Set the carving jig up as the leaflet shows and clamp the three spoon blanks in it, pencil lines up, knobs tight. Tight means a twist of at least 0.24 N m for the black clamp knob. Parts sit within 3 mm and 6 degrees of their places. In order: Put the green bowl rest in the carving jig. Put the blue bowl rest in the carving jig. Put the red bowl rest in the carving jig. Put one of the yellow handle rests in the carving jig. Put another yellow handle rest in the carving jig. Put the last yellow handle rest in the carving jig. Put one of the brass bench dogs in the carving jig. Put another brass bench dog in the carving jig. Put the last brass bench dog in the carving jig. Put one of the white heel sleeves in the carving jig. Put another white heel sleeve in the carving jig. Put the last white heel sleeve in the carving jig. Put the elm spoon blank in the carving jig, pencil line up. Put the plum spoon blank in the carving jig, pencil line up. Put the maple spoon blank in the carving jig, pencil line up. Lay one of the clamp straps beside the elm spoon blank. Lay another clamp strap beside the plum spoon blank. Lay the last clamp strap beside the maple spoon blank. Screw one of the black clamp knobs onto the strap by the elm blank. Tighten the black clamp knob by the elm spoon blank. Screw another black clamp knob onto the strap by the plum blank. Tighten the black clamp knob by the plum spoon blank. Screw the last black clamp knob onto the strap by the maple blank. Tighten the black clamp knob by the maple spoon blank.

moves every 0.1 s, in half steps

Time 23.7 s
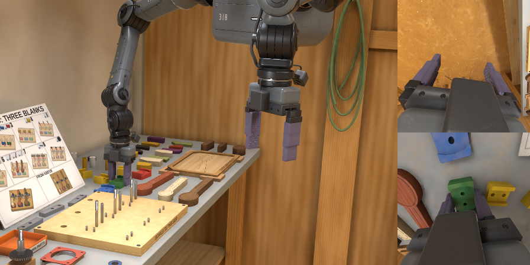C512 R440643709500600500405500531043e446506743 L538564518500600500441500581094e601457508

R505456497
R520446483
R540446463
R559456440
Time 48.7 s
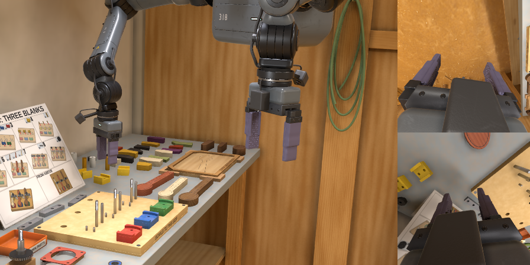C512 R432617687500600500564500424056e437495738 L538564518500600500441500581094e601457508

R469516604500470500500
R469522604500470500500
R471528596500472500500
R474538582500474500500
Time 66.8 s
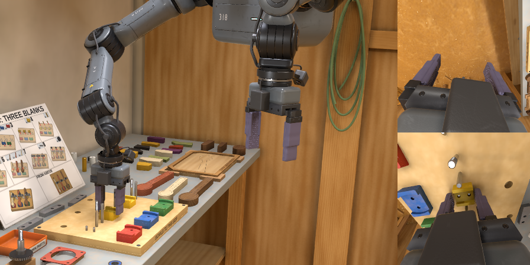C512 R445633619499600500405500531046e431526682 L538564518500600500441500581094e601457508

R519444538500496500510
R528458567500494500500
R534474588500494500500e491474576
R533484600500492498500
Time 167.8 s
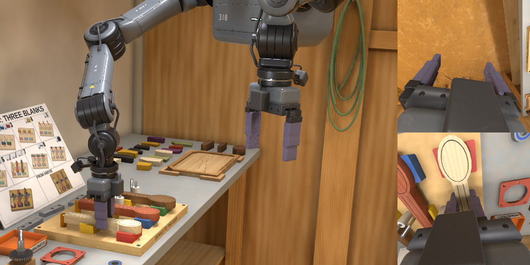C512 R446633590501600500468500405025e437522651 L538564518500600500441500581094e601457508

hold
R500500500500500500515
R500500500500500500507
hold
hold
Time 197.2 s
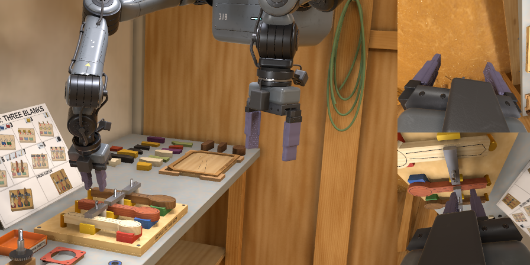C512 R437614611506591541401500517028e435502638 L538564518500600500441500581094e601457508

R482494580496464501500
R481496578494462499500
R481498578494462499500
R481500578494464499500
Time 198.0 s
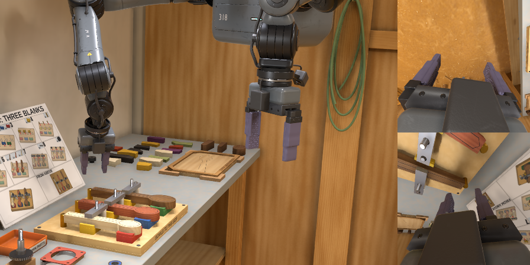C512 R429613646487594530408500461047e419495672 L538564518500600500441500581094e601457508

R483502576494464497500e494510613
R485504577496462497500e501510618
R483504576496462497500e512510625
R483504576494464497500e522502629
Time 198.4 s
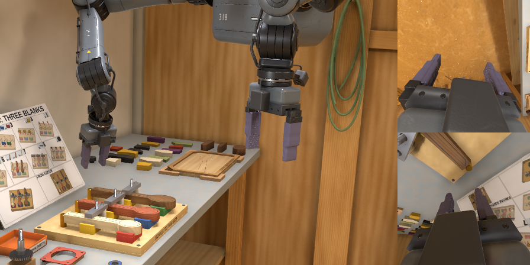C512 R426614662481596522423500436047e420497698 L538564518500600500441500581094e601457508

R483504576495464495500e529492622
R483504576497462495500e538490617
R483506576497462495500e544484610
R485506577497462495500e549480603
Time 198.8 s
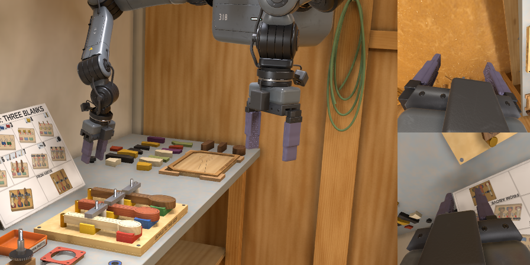C512 R422615679479597514443500418047e428495723 L538564518500600500441500581094e601457508

R485504575497462495500e555480596
R485504575497462495500
R485506577497462495500
R485506577497462495500
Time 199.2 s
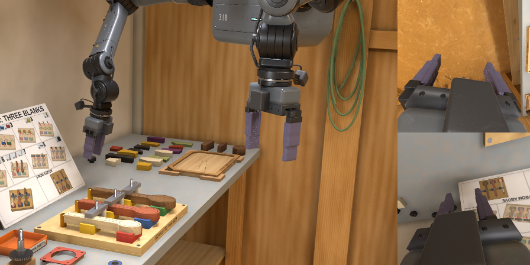C512 R419616696480598507469500405047e439490741 L538564518500600500441500581094e601458508

R485506577499462496500
R485508577499462494500
R485508577499462494500
R485506579499462494500
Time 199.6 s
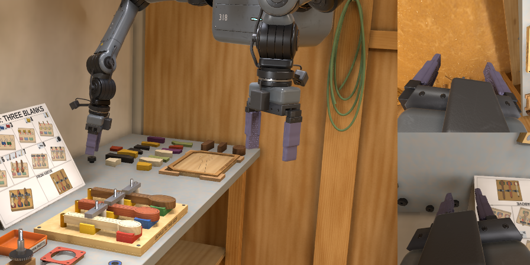C512 R415618713484599501497500400047e448486750 L538564518500600500441500581094e601458508

R487506579499462494500
R487508577501464496500
R487508577501464496500
R487510577501462494500
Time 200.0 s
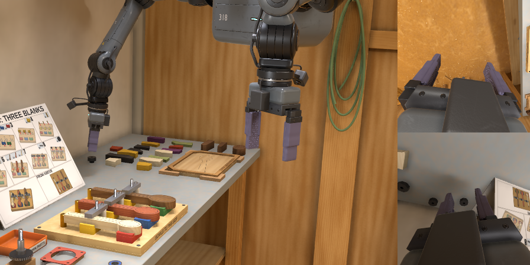C512 R413619730488599497525500403047e452485754 L538564518500600500441500581094e601457508

R485510579503462494500
R487510577503462494500
R487510577503464494500
R487510579503464496500
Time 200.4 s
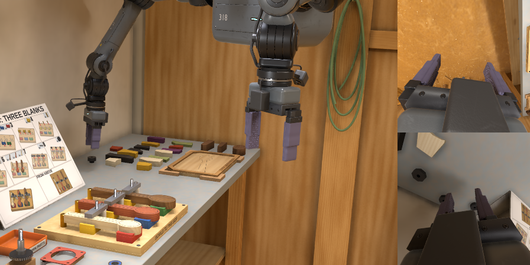C512 R410622748494600496552500414047e451486753 L538564518500600500441500581094e601457508

R485512579503462496500
R485514579505464497500
R485516577505464497500
R488518573505464497500
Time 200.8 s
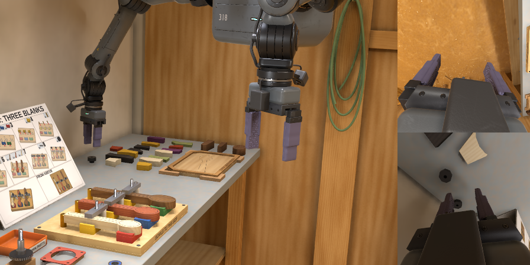C512 R406625765497600497574500432047e447490749 L538564518500600500441500581094e601457508

R489520567505468497500
R491524547504476499500
R495526524504486499500e497540485
R498522508e503528493
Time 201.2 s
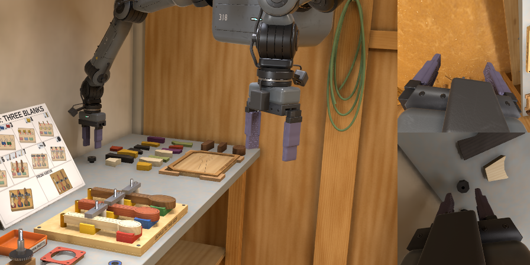C512 R404630775500600500585500447047e444499744 L538564518500600500441500581094e601457508

Re501512496
hold
hold
hold
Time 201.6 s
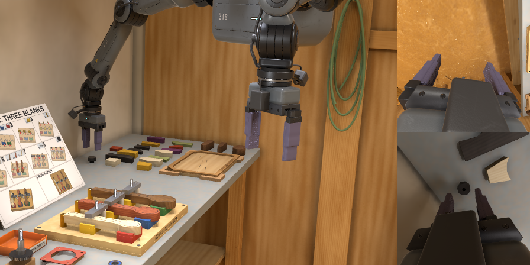C512 R404631775500600500585500447047e444501743 L538564518500600500441500581094e601457508

hold
R500514500
R500530498
R501542496
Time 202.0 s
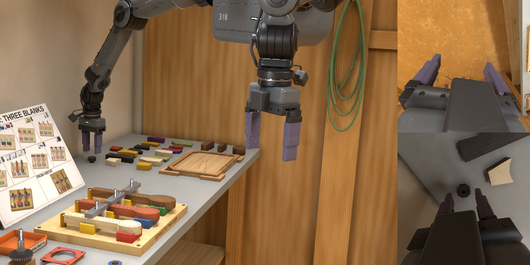C512 R405635775500600500585500447047e444505741 L538564518500600500441500581094e601457508

R500544500
R500536500
R500524500
R500512502
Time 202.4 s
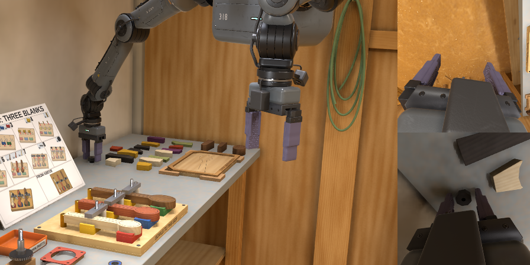C512 R405642775500600500585500447047e445515737 L538564518500600500441500581094e601457508

R500504500
hold
R500498500500498500460
R500500500500498500460
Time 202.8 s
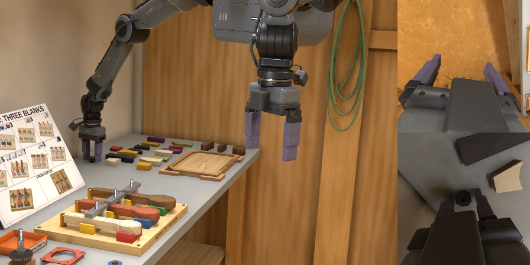C512 R405642775500600500585500448047e446516737 L538564518500600500441500581094e601457508

R500500502500500500460
R500500500
R500500500500500500464
hold
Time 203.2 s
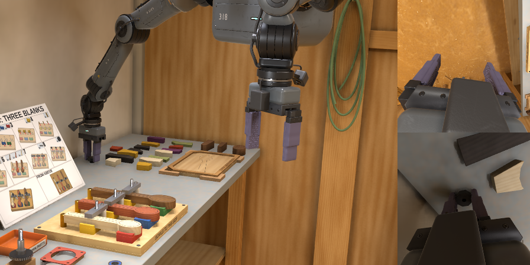C512 R404642775500600500585500448033e446516737 L538564518500600500441500581094e601457508

R500496500
R500480500
R501462496500498500500
R512452472500488500500
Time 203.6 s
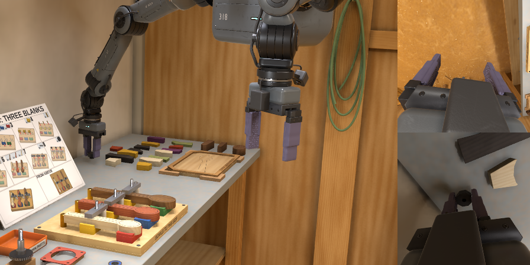C512 R405637774499600501586501449033e444509740 L538564518500600500441500581094e601457508

R526452440500478500500
R536458417498472500500
R540464408498470498500
R539468404500470498500
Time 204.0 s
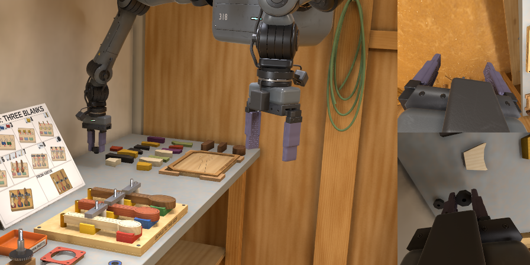C512 R413628756499600500595501469033e446491748 L538564518500600500441500581094e601457508

R539470404500470498500
R539472404498468500500
R539474406498468500500
R539476406500470500500
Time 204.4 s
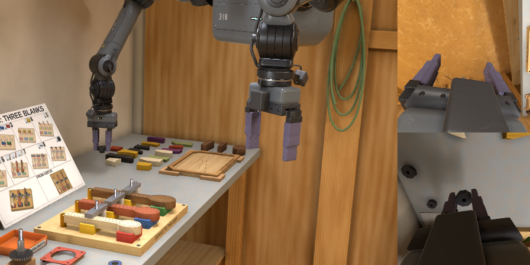C512 R421621735499600500600501492033e451485753 L538564518500600500441500581094e601457508

R539476404500470500500
R539476404500470498500
R539478404500470498500
R539480404500470500500
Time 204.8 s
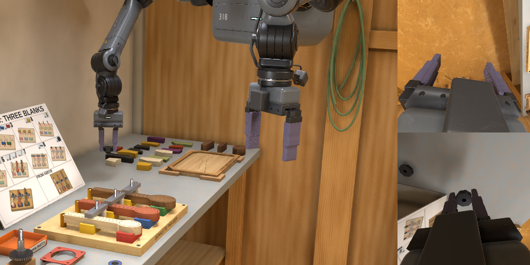C512 R430616714499600500599501516033e450484752 L538564518500600500441500581094e601457508

R541480404498470500500
R541480404498470500500
R541482404500470500500
R540482402500470500500
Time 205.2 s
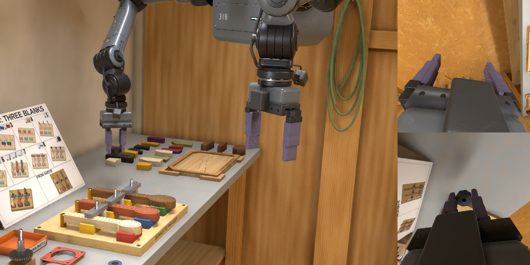C512 R439612693499600500592501538033e445488747 L538564518500600500441500581094e601457508

R539484404500470498500
R539486404500470498500
R541486404500470500500e447534425
R542488402500470500500e446536410
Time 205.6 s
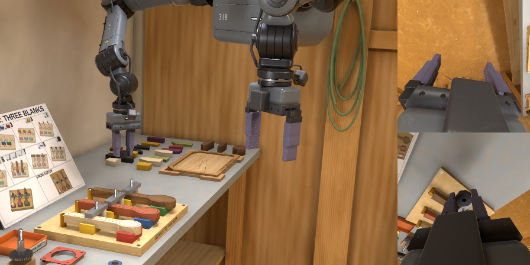C512 R448609671499600499581501558033e435496735 L538564518500600500441500581094e601457508

R539490404502470500500
R538498412502474500500
R531502425500476500500
R522510449500484500500
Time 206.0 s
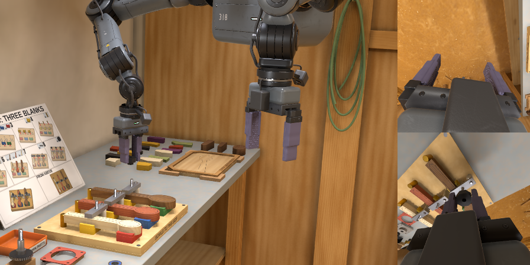C512 R455608653499600500568501573033e426504714 L538564518500600500441500581094e601457508

R514516472500490500500
R506512489
hold
hold
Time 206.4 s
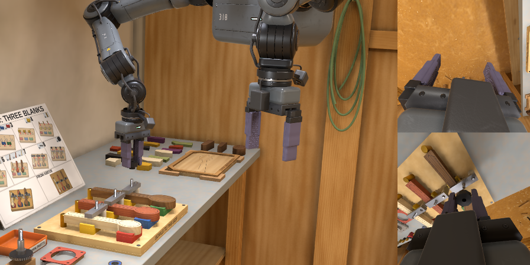C512 R456610651499600500566500575033e425507709 L538564518500600500441500581094e601457508

R498512502
R498524502
R500530502
R500528500
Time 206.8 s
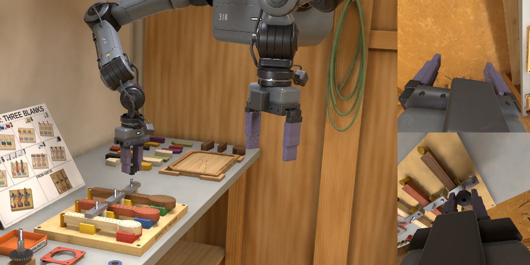C512 R456615651499600500566500575033e426509709 L538564518500600500441500581094e601457508

R498522500
R498516500
R500512500
R502512500
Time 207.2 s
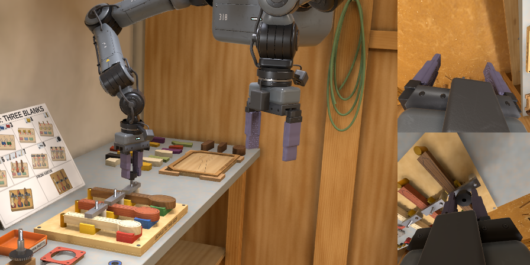C512 R456619651499600500566500575033e426511708 L538564518500600500441500581094e601457508

R500514500
R500514500
R500514500
R500512500
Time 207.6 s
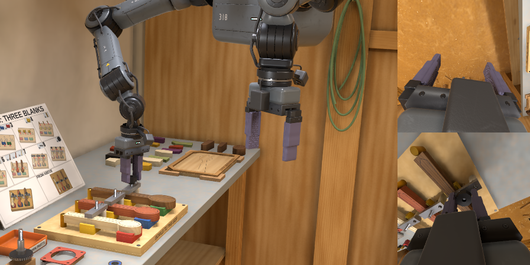C512 R456622651499600500566500575033e427512708 L538564518500600500441500581094e601457508

R500508500
hold
hold
R500502500500544500500
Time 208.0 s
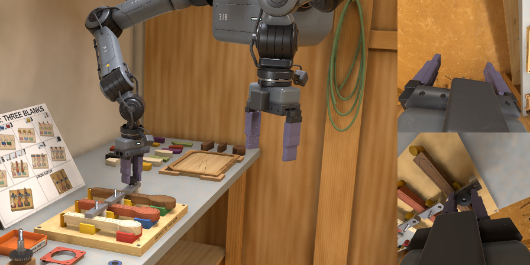C512 R456622651499600500569500572033e427512708 L538564518500600500441500581094e601457508

R500502500500588500500e507510507
R498502500498604500500
R498502500498606500500
R498502500500606500500
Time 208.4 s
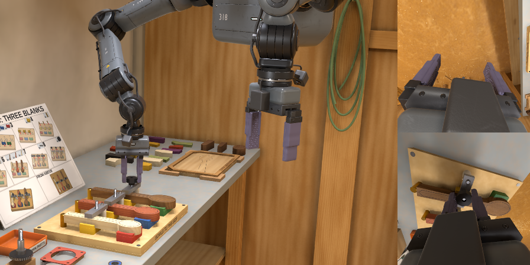C512 R456622651500600500600500503033e429515710 L538564518500600500441500581094e601457508

R498502500500606500500
R496502499500606500500
R496502499500606500500e507508507
R496502499500606500500
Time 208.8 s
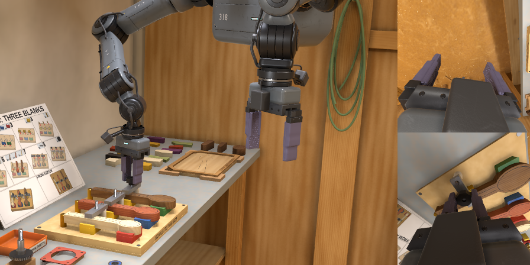C512 R456622651500600500572500431033e431517712 L538564518500600500441500581094e601457508

R496502501500606500500
R496502501500608500500
R496502501500606500500
R496502501500606502500
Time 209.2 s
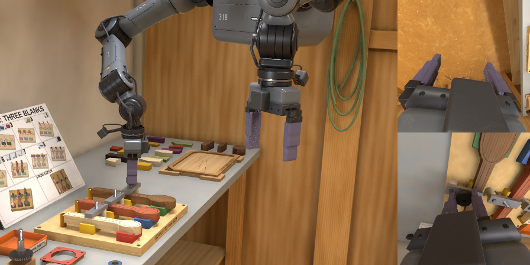C512 R457623651500600500501500400033e433520714 L538564518500600500441500581094e601457508

R496502501500606502500
R495502503500606500500e509506508
R495502503500608500500
R495502503500606502500
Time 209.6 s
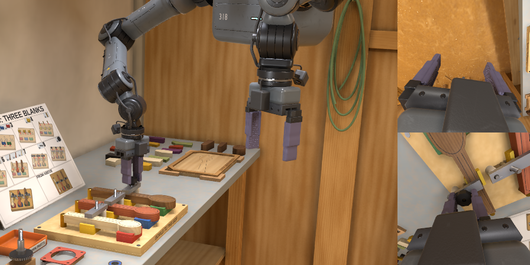C512 R456623651500600500429500429033e435522716 L538564518500600500441500581094e601457508

R495502503500606502500
R495502503500606500500
R495502503500606500500
R497502504500606500500e509508506
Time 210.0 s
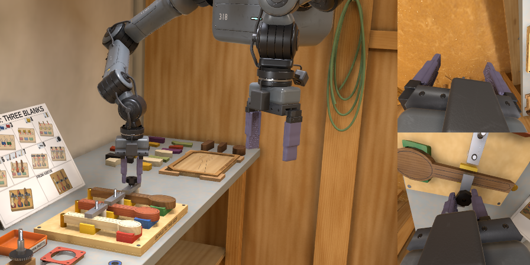C512 R456623651500600499400500501033e438525718 L538564518500600500441500581094e601457508

R497502506500606500500
R497502504500606500500
R497502504502606500500
R499502504502606500500
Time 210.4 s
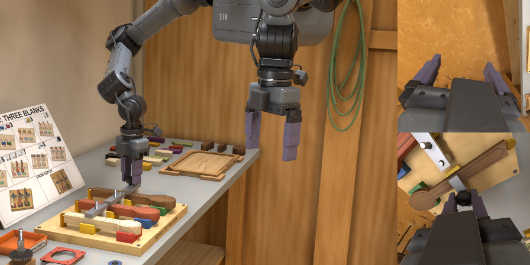C512 R456623651500600500431500572033e441527720 L538564518500600500441500581094e601457508

R499502504500600500514
R499502504500562500507
R499502504502522500500
hold
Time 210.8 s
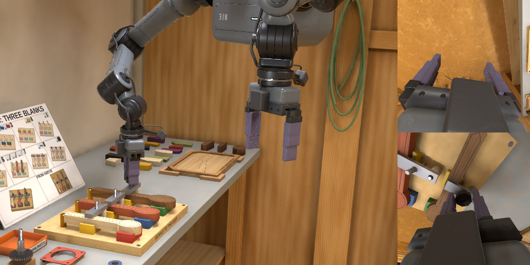C512 R456623651499600500462500593044e443529720 L538564518500600500441500581094e601457508

R500502502500500500500
hold
hold
hold
R500500500500454500500e489490494
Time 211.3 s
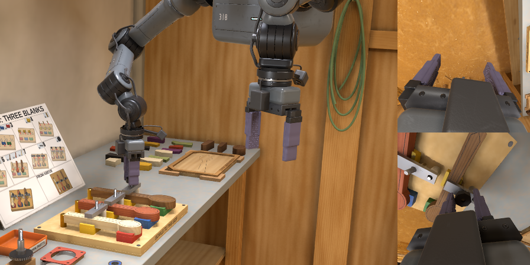C512 R456623651499600500462500593040e443529721 L538564518500600500441500581094e601457508

R500500500500410500500
R498498498500394500500
R502500500500394500500
R500500500500394500500
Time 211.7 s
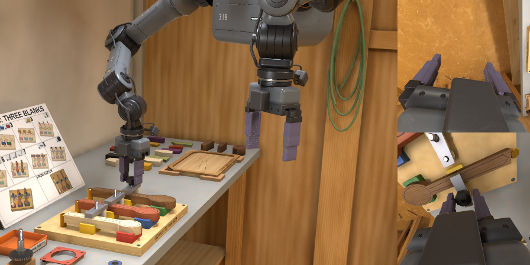C512 R456623651499600500409500543040e440526719 L538564518500600500441500581094e601457508

R498500500500394500500
R500500500500392500500
R500500500502392500500e484486489
R500500500502392500500
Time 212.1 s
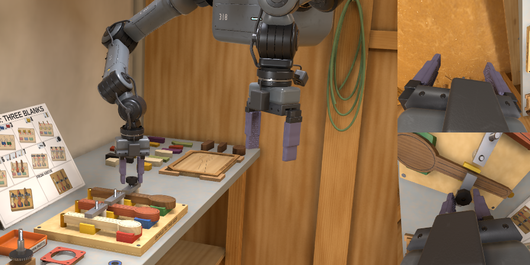C512 R456623651500600500407500463040e437524718 L538564518500600500441500581094e601457508

R498500498500394500500
R502500500500394500500
R500500500500392500500
R500500500500392500500
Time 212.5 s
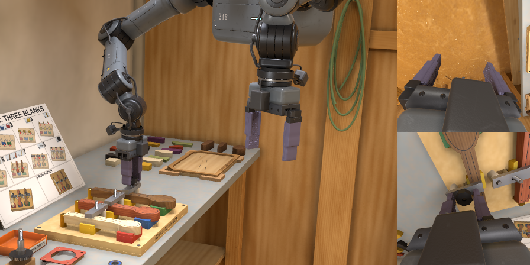C512 R456623651500600500463500407040e435522716 L538564518500600500441500581094e601457508

R500500500500394500500e484484489
R500500502500394500500
R498498500500394500500
R500500500500392500500
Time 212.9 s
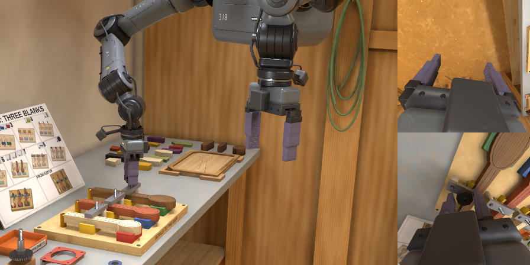C512 R456623651499600500542500409040e432519714 L538564518500600500441500581094e601457508

R502500500500392500500
R500500500500394500500
R500500498500394500500
R500500500500392500500
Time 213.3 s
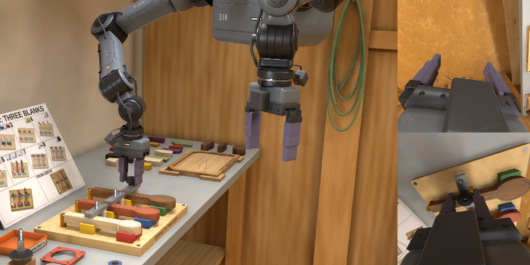C512 R456623651499600500595500469040e430517712 L538564518500600500441500581094e601457508

R500500500500394500500e487484485
R500500500500394500500
R500498500500400500500
R502500502500438500500
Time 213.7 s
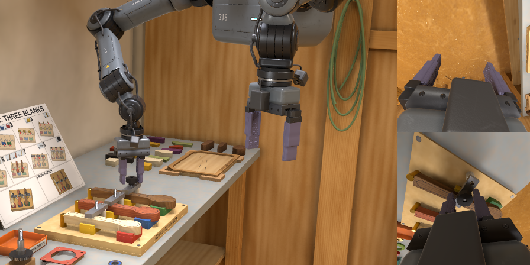C512 R456623651499600500589501545040e428514709 L538564518500600500441500581094e601457508

R500500500500478500500
hold
R498500500500500500460
hold
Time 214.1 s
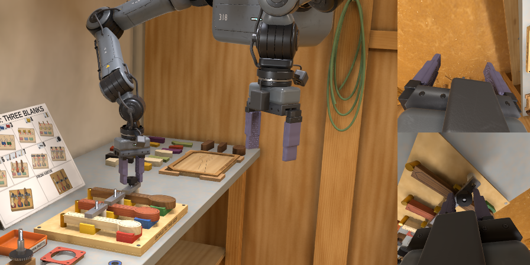C512 R456623651499600500584501554040e427513709 L538564518500600500441500581094e601457508

hold
hold
hold
hold
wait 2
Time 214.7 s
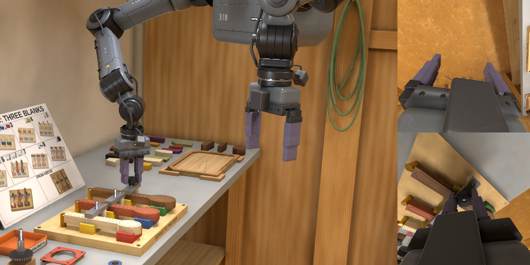C512 R456623651500600500584500554033e427513709 L538564518500600500441500581094e601457508

R498500500500546500500
R500500500500592500500
R498500500500606500500
R498500498500608500500
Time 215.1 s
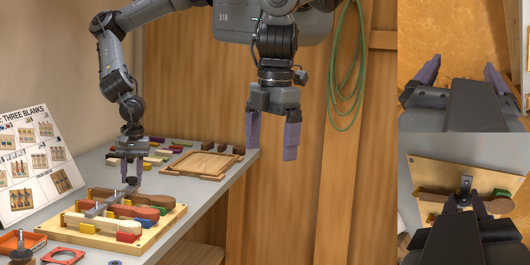C512 R456623651500600500600500493033e429515711 L538564518500600500441500581094e601457508

R498500498500608500500e507510507
R496500499500608500500
R496500499500608500500
R494500499500606500500
